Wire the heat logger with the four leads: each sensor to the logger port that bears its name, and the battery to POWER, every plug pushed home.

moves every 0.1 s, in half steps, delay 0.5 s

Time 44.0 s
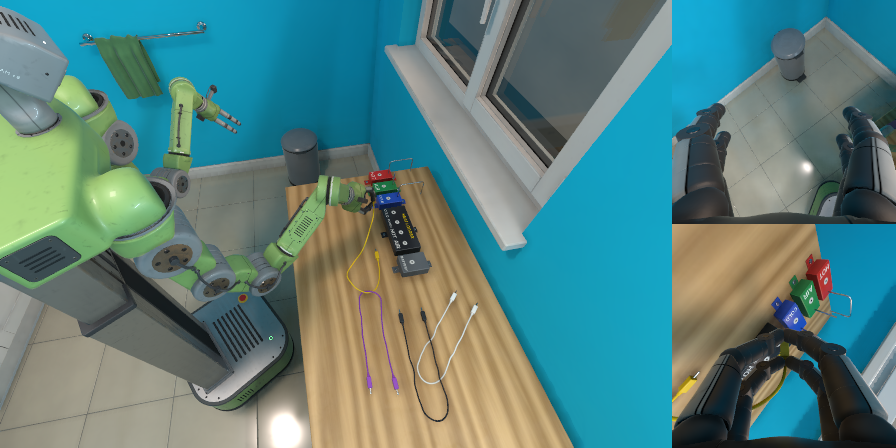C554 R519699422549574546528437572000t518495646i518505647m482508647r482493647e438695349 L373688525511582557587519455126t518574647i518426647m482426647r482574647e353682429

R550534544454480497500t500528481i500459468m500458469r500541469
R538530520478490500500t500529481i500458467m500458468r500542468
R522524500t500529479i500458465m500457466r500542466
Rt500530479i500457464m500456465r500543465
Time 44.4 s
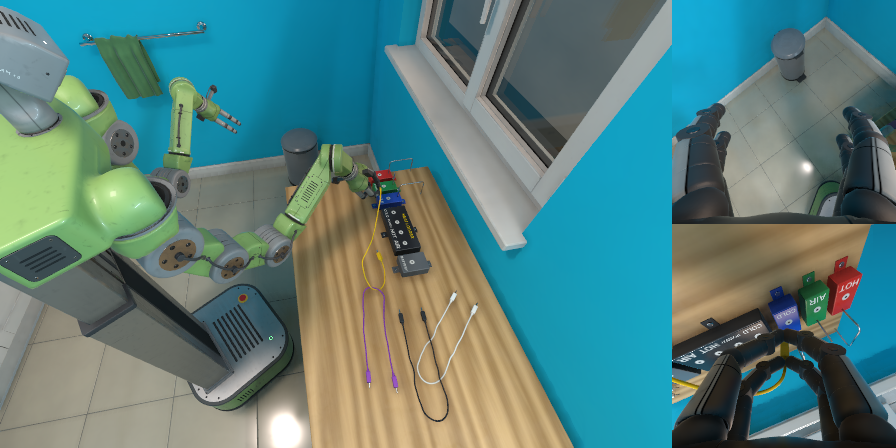C554 R527700436555581521502473596000t518495646i518505647m482508647r482493647e446685367 L373688525511582557587519455126t518574647i518426647m482426647r482574647e353682429

hold
R498500498
hold
hold
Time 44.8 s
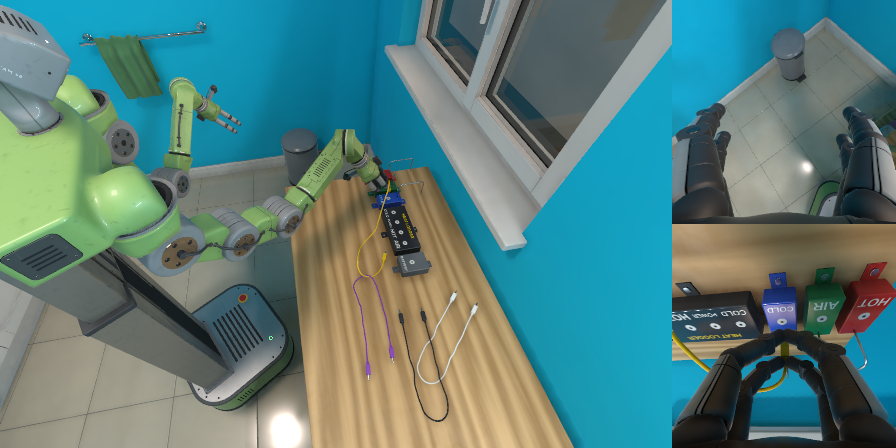C554 R535706444555583505490501599000t518496646i518505647m482508647r482493647e454671381 L373688526511582556587519455126t518574647i518426647m482426647r482574647e353682429

hold
R502498496
hold
hold
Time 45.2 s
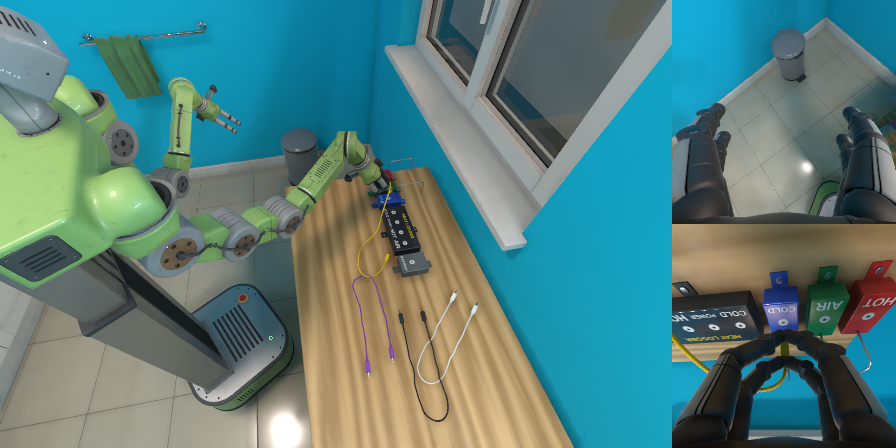C554 R536708443555584506490500599000t518496646i518505647m482508647r482493647e454670381 L373688525511582556587519455126t518574647i518426647m482426647r482574647e353682429

R498500498
hold
hold
hold
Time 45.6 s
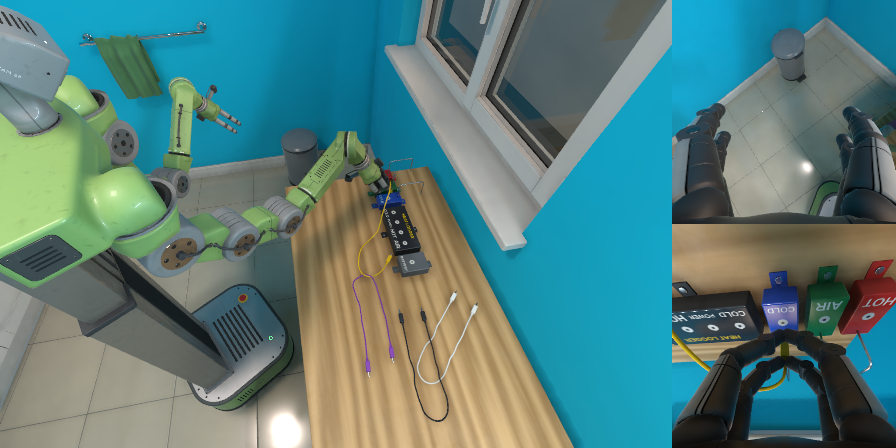C554 R537708443555584506490500599000t518496646i518505647m482508647r482493647e454670381 L373688525511582556587519455126t518574647i518426647m482426647r482574647e353682429

R500502496497498506500
R500504496496498514500
R500504496496500518500
R498504496496500518500
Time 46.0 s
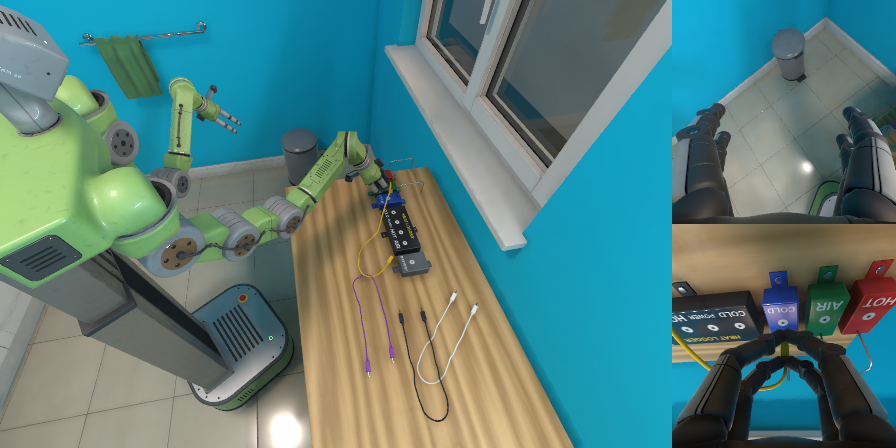C554 R537708443555584506490500599000t518496646i518505647m482508647r482493647e454670381 L373688526511582556587519455126t518574647i518426647m482426647r482574647e353682429

R498508496
R498508496500500504500
R498508496
hold
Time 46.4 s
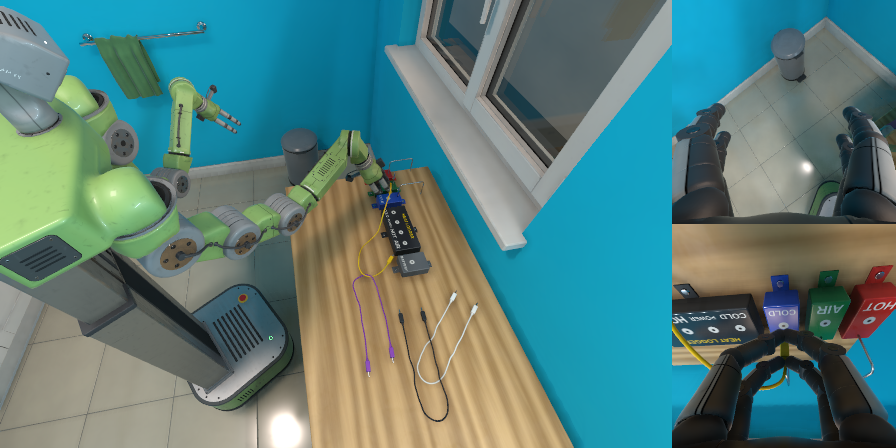C554 R537709443550587505489501599000t518496646i518505647m482508647r482493647e456668382 L373688525511582556587519455126t518574647i518426647m482426647r482574647e353682429

R498502498
R498502498
R498504498
R500506498
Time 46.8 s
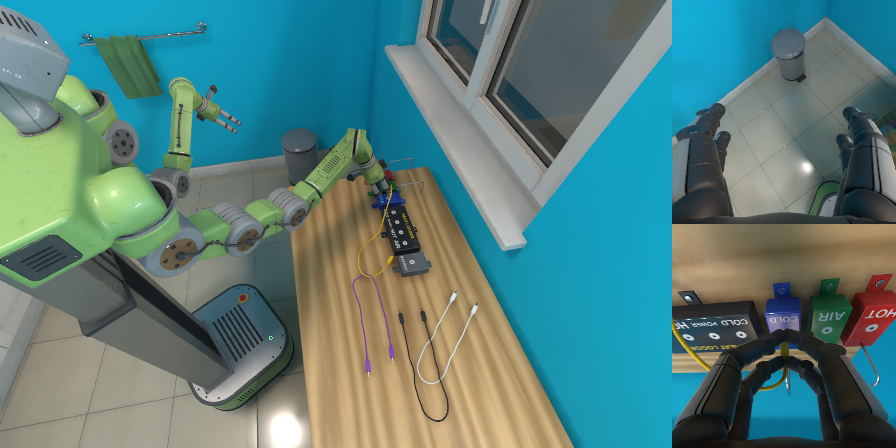C554 R536711443544590503489502599000t518496646i518505647m482508647r482493647e459664383 L373688526511582556587519455126t518574647i518426647m482426647r482574647e353682429

R500506498
R498508496
R498506496
hold
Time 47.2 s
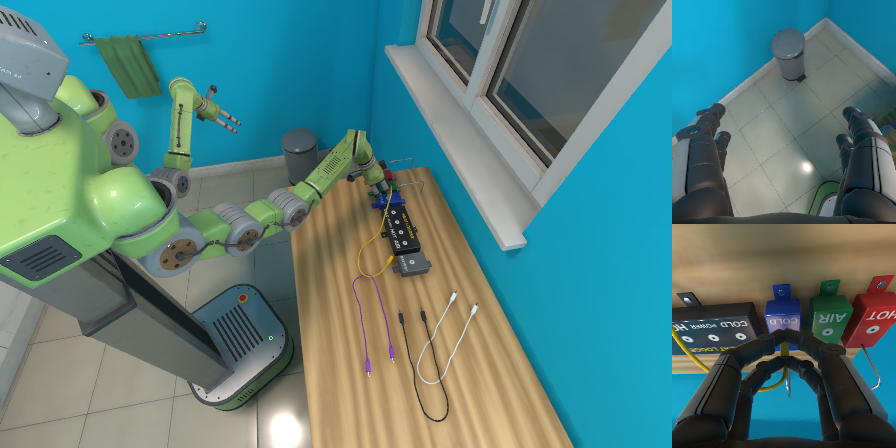C554 R536711443544590503489502599000t518496646i518505647m482508647r482493647e459665383 L373688525511582556587519455126t518574647i518426647m482426647r482574647e353682429

hold
R500512496
R500520496
R500524496
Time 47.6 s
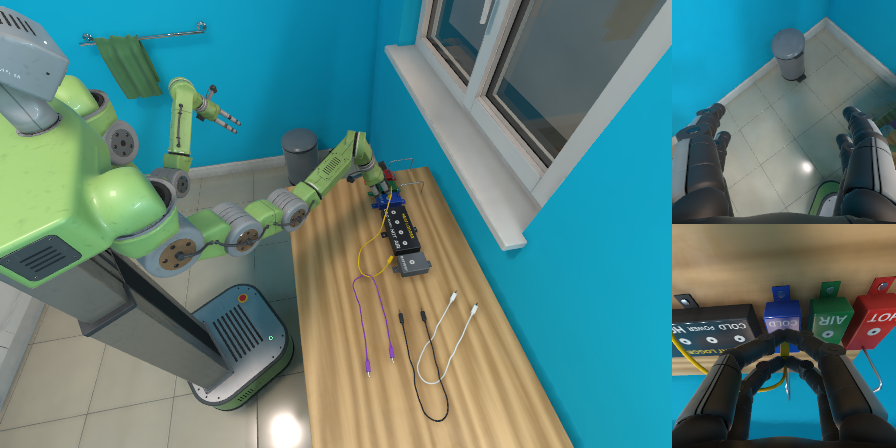C554 R536713443544590503489502599000t518496646i518505647m482508647r482493647e459665383 L373688525511582556587519455126t518574647i518426647m482426647r482574647e353682429

R501528494
hold
hold
R500506496
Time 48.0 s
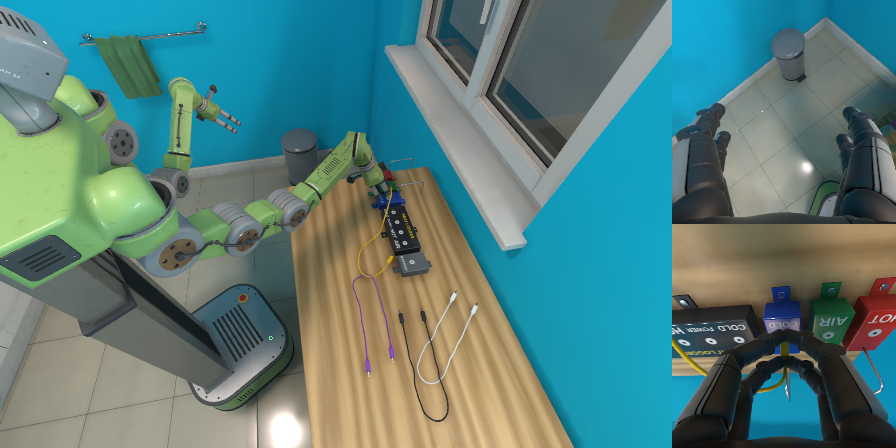C554 R536714443544590503489502599000t518496646i518505647m482508647r482493647e458665383 L373688525511582556587519455126t518574647i518426647m482426647r482574647e353682429

R498496496
R500494496
hold
R498494496
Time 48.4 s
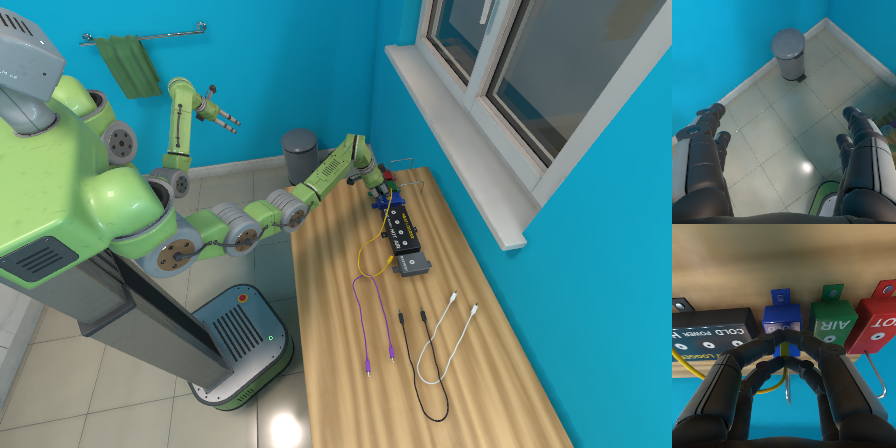C554 R536715443545589504489501599000t518496646i518505647m482508647r482493647e458665382 L373688525512582556587519455126t518574647i518426647m482426647r482574647e353682429

hold
hold
Rt500529480i500458465m500457466r500542466
Rt500519488i500470479m500468479r500531479
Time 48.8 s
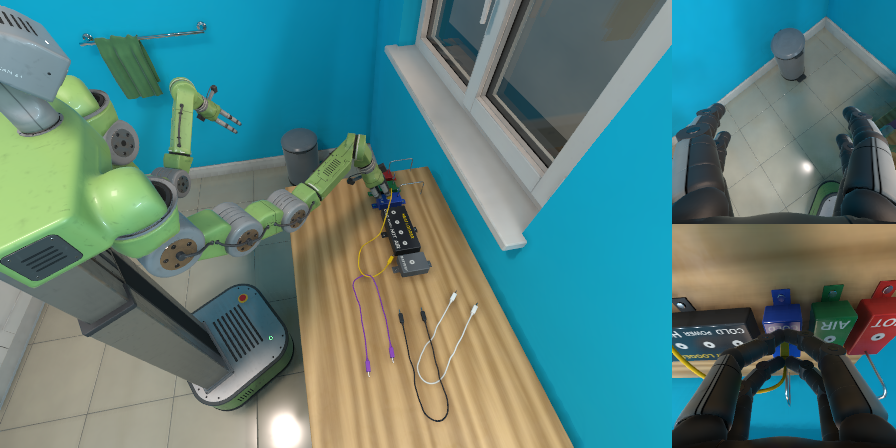C554 R536715443544590503489502599000t518496646i518505647m482508647r482493647e458665382 L373688526511582556587519455126t518574647i518426647m482426647r482574647e353682429

Rt500500497i500494494m500492494r500507494
Rt500487501i500512500m500508500r500490500
Rt500488501i500513501m500511500r500488500
Rm500512501r500487501
Rm500506501r500494501
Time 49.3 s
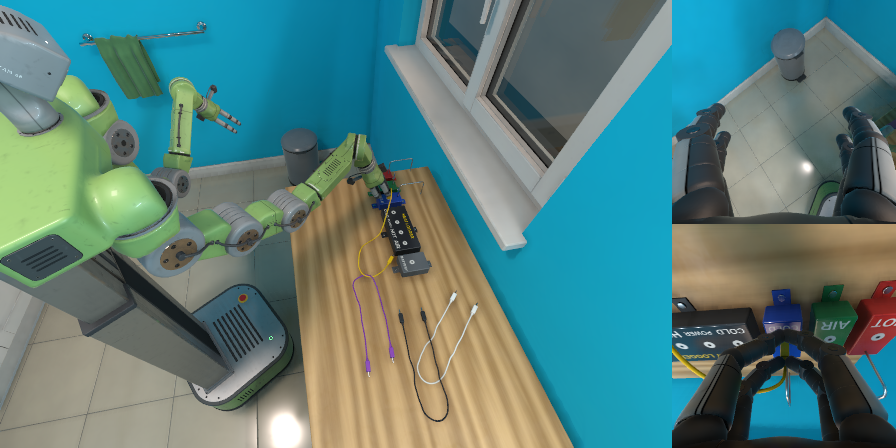C554 R536715443544590503489502599000t518496646i518505647m482508647r482493647e458665382 L373688526511582556587519455126t518574647i518426647m482426647r482574647e353682429

Rm500501500r500499500
R494496497t500496500i500504500m500502500r500498500
R476482497i500505500m500503500r500497500
R454464495504502500500
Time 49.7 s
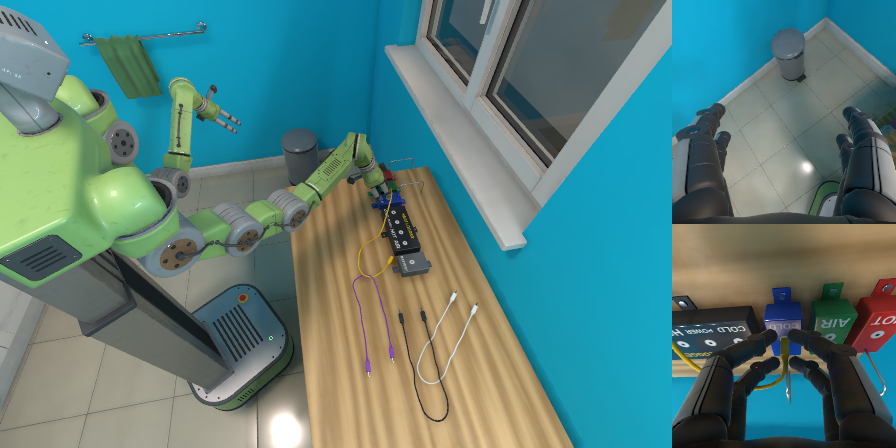C554 R537714443544590503489502599010t518486646i518512646m482513646r482487646e459665382 L373688525511582556587519455126t518574647i518426647m482426647r482574647e353682429

R435436491514512500500
R428422482526524499500t500499500
R447438454540534500500
R474470425550542501500
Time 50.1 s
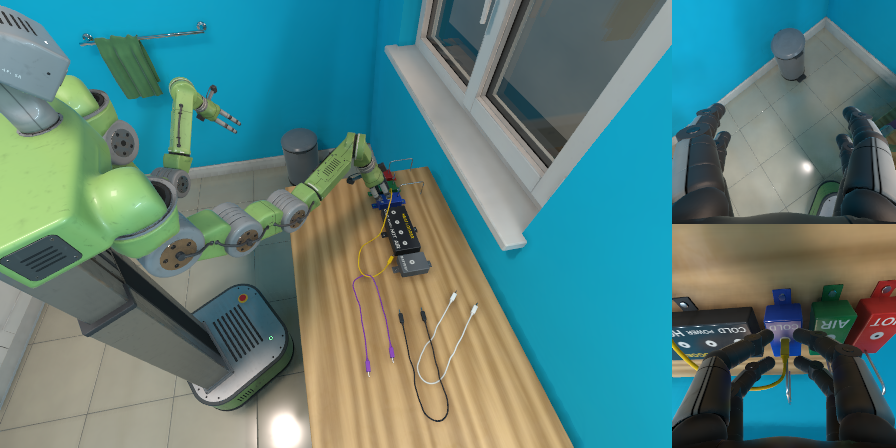C554 R536714443544590503489502599022t518480646i518519647m482520647r482480647e458665382 L373688526511582556587519455126t518574647i518426647m482426647r482574647e353682429

R495492413554548506500
R503500418555548510500
R508504422557546512500
R508504426557544514500
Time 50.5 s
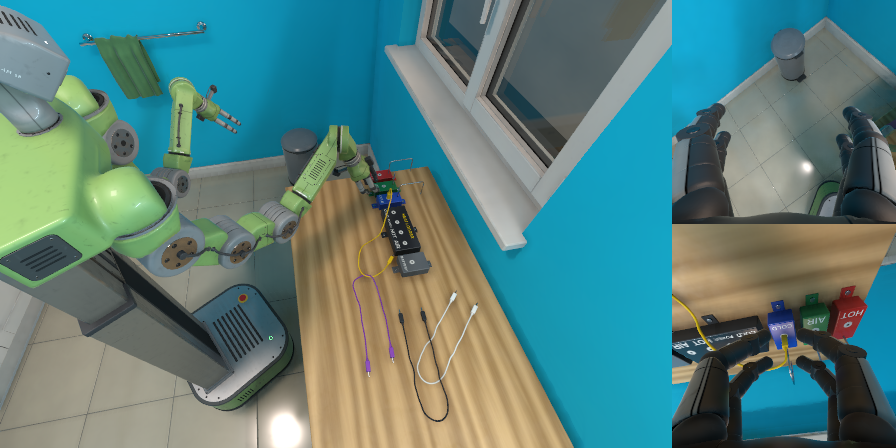C554 R523701441546588511500488599028t518478646i518522647m482522647r482478647e451673379 L373688526511582556587519455126t518574647i518426647m482426647r482574647e353682429

R510504429556542518500
R510504429556542522500
R514504429554540524500
R516504429554540526500
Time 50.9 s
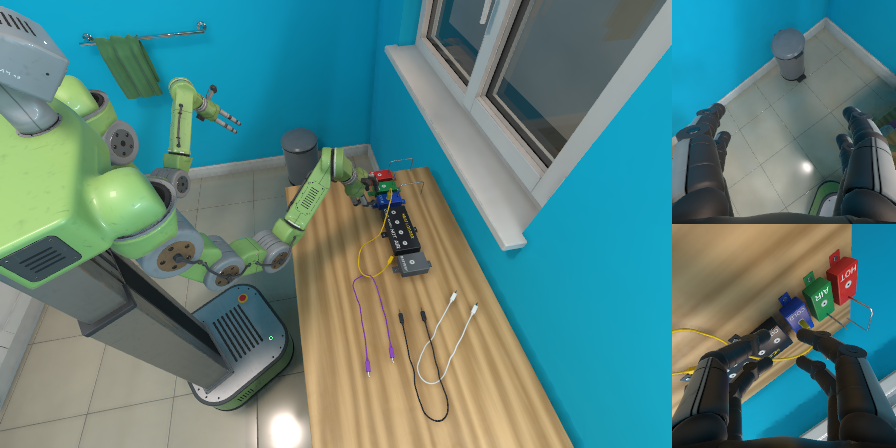C554 R522699425548583529532453582028t518478646i518522647m482522647r482478647e445686362 L373688525511582556587519455126t518574647i518426647m482426647r482574647e353682429

R520506428553538530500
R520508426553536532500
R523510422552534536500
R523514418552534538500
